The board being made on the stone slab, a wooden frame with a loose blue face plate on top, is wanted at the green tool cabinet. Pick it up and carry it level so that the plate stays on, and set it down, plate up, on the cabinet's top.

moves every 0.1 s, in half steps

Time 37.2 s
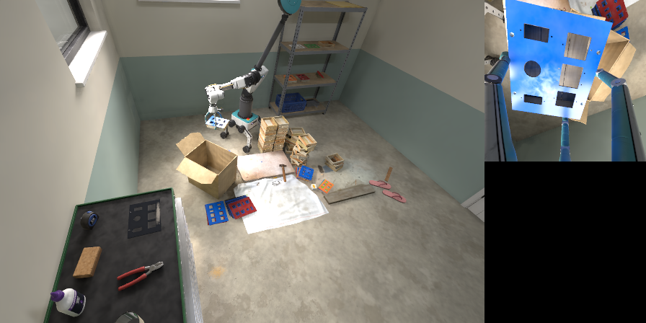C546 R452802665501600499437500422145t500382690i546530705m445531700e437762751

R499434502e491458483
R500432503e492454481
R500436503e494458485
R500436503e493454487
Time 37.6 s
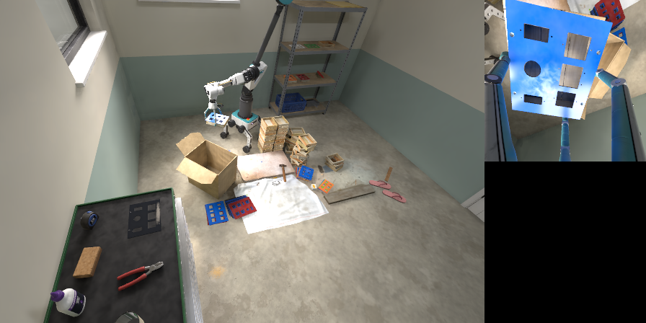C546 R452792665502600499437500422145t500382690i546530705m445531700e436755750

R500432503e493452487
R500440503e493454489
R500440503e494454488
R500440503e495452491
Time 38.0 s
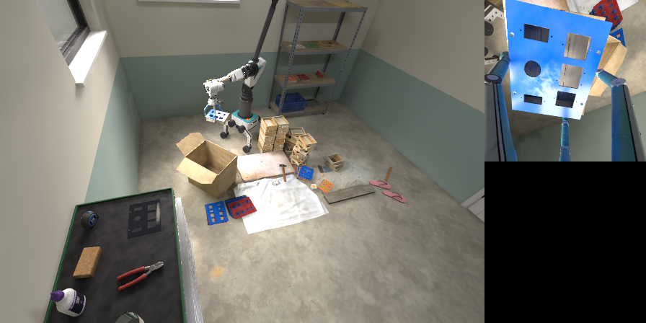C546 R452784665501600499437500422145t500382690i546530705m445531700e435749749

R500434503e492446491
R500438503e492446491
R500444503e492450494
R500448503e493450492
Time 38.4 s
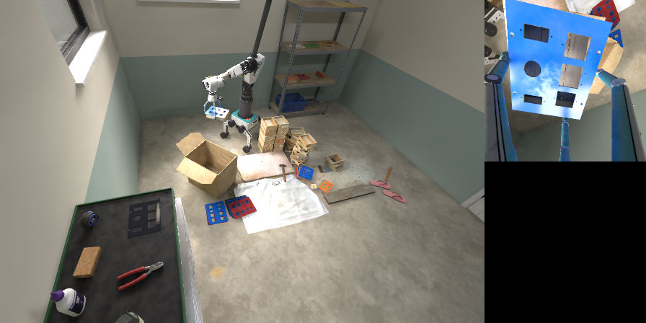C546 R452775664501600499437500422145t500382690i546530705m445531700e433741748

R500446503e492446494
R500442503e492444494
R500444503e494446495
R500440503e494442495
